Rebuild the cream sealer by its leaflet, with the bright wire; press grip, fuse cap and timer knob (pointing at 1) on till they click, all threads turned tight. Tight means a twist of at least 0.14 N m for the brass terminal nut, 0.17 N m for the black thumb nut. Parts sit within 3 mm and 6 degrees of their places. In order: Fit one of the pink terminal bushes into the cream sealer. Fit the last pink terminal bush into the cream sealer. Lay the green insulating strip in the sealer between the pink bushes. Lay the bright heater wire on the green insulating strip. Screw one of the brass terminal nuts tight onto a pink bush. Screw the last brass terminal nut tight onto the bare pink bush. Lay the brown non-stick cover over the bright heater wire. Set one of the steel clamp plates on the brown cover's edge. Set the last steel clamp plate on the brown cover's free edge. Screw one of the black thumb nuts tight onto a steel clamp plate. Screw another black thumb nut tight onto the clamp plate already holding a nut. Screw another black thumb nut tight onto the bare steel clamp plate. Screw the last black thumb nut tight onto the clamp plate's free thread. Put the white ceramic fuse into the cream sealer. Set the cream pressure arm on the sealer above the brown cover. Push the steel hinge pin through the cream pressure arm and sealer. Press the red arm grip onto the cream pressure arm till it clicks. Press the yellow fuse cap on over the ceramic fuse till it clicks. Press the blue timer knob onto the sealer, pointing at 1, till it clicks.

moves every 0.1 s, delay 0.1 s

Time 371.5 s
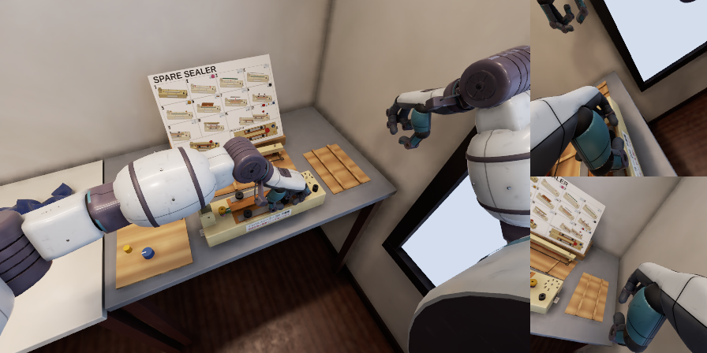C549 R589609371500600501484499599010t524537633i526580636m509555592e633630270 L518657353501600501408501461014t523466633i526418635m508445592e397596287 E476548

L488500518500493500500t498499500
L493501497500486500500t494495498
L499501487500477500500t497496499
L500499492500473500500
L500499498501480500500
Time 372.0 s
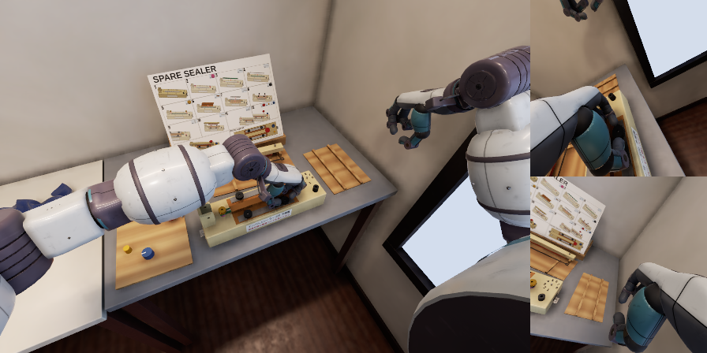C549 R589610371500600500484500599010t524537633i526580636m509555592e633630269 L516658357500600500417501445014t523466633i526418635m508445592e396597285 E476548

L500500500501491500500
hold
Lt501499499
L500500500
Lt501501500i500503500
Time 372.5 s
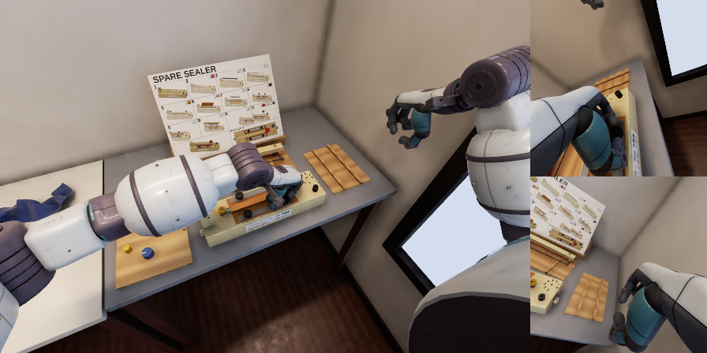C549 R589609371500600501484499599010t524537633i526580636m509555592e633630270 L516657357501600501428501431013t523465633i526418635m508445592e396600284 E476548

L500500501i501505500
hold
Lt501501500i501505500
L499500500i500505500
Lt500495499i500503499
